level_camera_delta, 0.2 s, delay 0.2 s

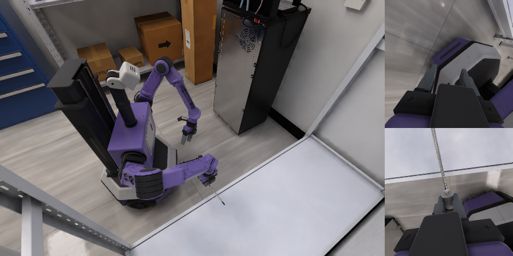R 56 980 440, 0 100 0, -83 0 -56, 22. L -70 1005 748, -30 88 -36, -54 -47 -70, 58. Base. Camera 1312, -2 76 65, 100 3 0

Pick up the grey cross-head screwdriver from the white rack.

R498474558501517501491 L510469459464484514500 B500500500
